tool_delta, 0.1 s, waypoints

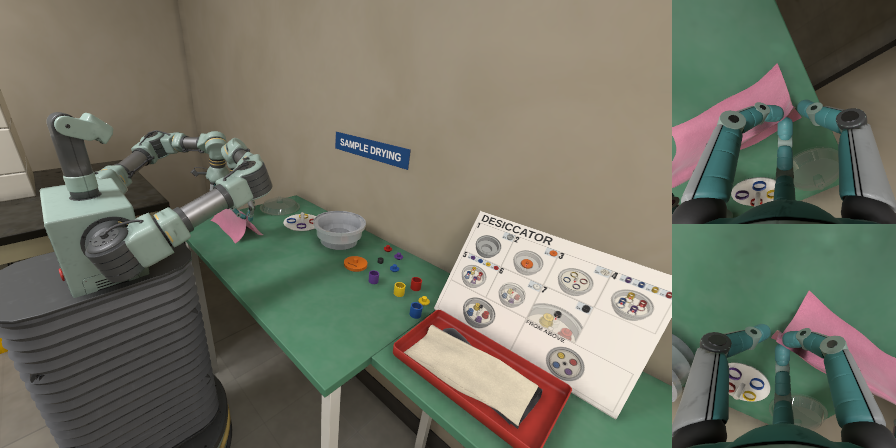R -317 517 1110, 10 99 -10, -66 15 74, 13, tips 0 -26 146, 8 2 142, -8 2 142. L -467 518 1276, -9 99 11, -66 -14 74, 12, tips 0 26 147, 11 -3 143, -5 -1 141. Base. Camera 616, 1 44 90, 100 -3 0

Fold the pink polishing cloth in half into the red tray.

R504493472500499500487t500500500i493499496m507499496 L504501470500499500488t500500500i494501497m506502497 B500501500
